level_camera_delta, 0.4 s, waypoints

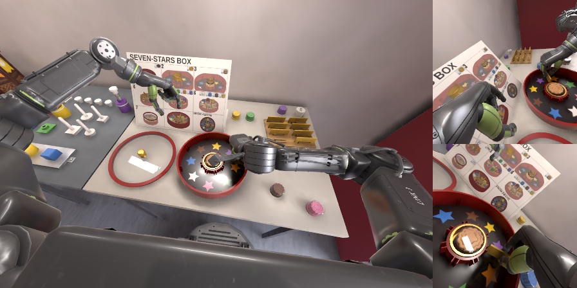R 68 463 293, 0 99 10, -14 -10 98, 0, tips 15 39 124, 16 53 125, 6 45 63, -10 43 56, -22 42 51. L -170 346 421, 20 94 -29, -84 1 -54, 33, tips 15 -14 124, 15 -80 125, 6 -43 74, -10 -40 66, -22 -39 60. Base. Camera 505, 0 80 60, 100 0 0

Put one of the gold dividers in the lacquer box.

R500509500t503508498i501493497m500500500r500499501l501500500 L500500500500500500501t500500500i500500500m500500499r500500499l500500500 B500500500
